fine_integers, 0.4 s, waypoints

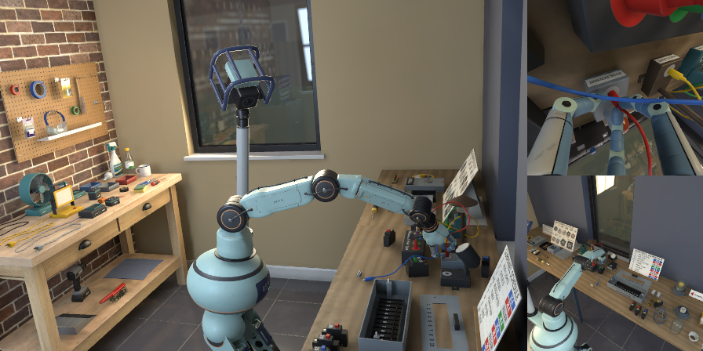R 747 205 63, 33 46 -82, 46 69 57, 16, tips 0 -21 146, 9 10 144, -9 10 144. Base. Camera 749 -1683 908, -34 90 -26, 94 33 -10
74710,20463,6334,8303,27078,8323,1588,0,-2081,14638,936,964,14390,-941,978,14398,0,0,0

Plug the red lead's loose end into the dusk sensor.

74696,20634,6477,8375,27227,8143,12,0,-2039,14720,-25,251,13924,-6,67,13852,-6,-36,0
